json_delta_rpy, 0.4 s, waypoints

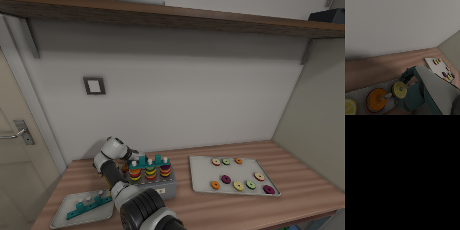R 659 -184 36, 0 0 -100, 20 -98 -1, 44, tips 14 17 124, 24 75 125, 6 76 125, -10 43 56, -22 42 51. Base. Camera 112 -50 622, 76 -48 -44, -52 -86 4

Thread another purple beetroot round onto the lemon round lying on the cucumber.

{"arm": {"position": {"x": -0.9, "y": -3.5, "z": 91.2}, "rotation": {"roll": 0.0, "pitch": -0.1, "yaw": 0.0}, "grip": 0.57, "thumb": {"thumb_x": 0.9, "thumb_y": -4.3, "thumb_z": 0.1}, "index": {"index_x": 0.0, "index_y": 6.5, "index_z": 0.1}, "middle": {"middle_x": 1.0, "middle_y": 5.4, "middle_z": 0.1}, "ring": {"ring_x": 0.1, "ring_y": -2.5, "ring_z": 7.7}, "little": {"little_x": 0.2, "little_y": -1.6, "little_z": 6.2}}, "base": {"forward": 0.0, "left": -0.1, "turn_left": 0.0}}
